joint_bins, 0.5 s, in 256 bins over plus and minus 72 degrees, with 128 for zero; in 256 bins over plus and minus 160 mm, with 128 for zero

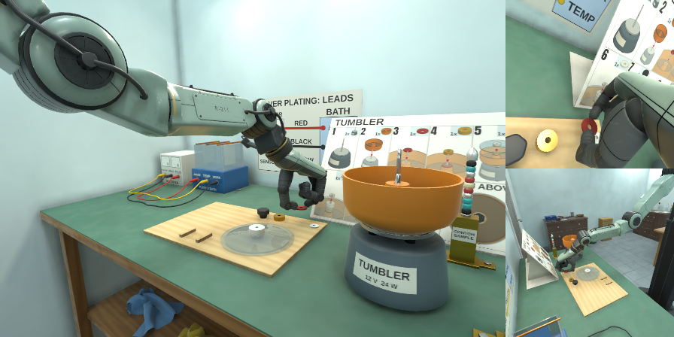R joints -12 41 44 -20 -52 34, 824 115 43, 1 0 -100, 97 -26 1, 11, tips 22 35 129, 23 76 131, 8 53 79, -13 50 71. Torso joints 756. Camera 334 -336 272, 59 79 -18, 79 -61 -4

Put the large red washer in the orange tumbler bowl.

134 120 162 132 104 119 0 128 128 128 128 128 128 128 128 129 128 128 128 128
